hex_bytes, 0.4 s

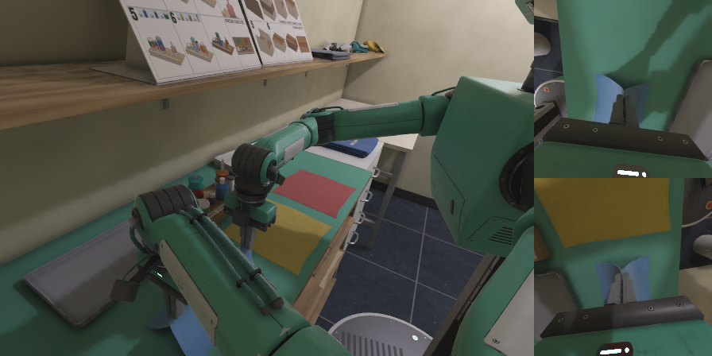R 0 462 522, 0 100 -1, 86 -1 -52, 2. L -116 461 335, 1 100 0, -85 1 52, 2. Base. Camera 546, 5 48 88, 99 -10 0

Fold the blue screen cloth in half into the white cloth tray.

7FD807682800800800FFF8047FD683800800800FFF800800800
